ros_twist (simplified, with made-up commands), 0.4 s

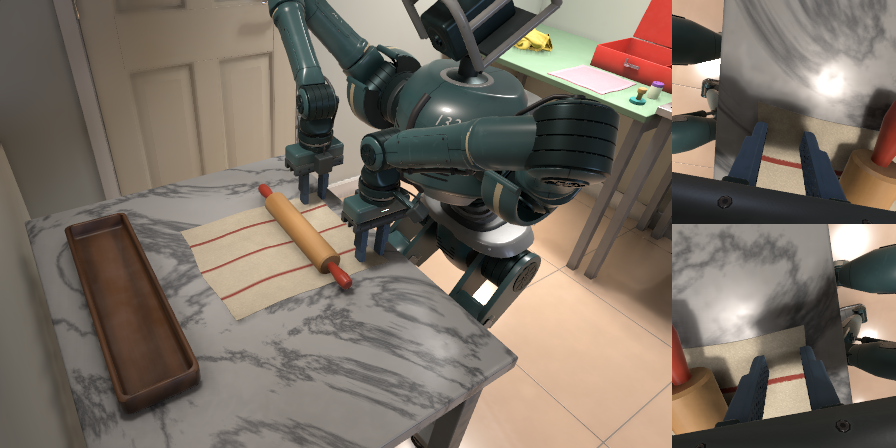R 294 -111 18, 0 0 -100, -100 0 0, 32. L 296 98 20, 1 0 -100, 100 -1 1, 32. Base. Camera 748 624 595, -46 -65 -60, -84 54 6

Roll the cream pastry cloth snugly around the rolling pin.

right_twist: {linear: {x: 0.001, y: -0.008, z: -0.010}, angular: {x: 0.00, y: 0.00, z: 0.02}}
right_gripper: {position: 0.032}
left_twist: {linear: {x: -0.003, y: -0.006, z: -0.009}, angular: {x: 0.00, y: 0.00, z: 0.02}}
left_gripper: {position: 0.032}
cmd_vel: {linear: {x: 0.000, y: 0.000}, angular: {z: 0.000}}
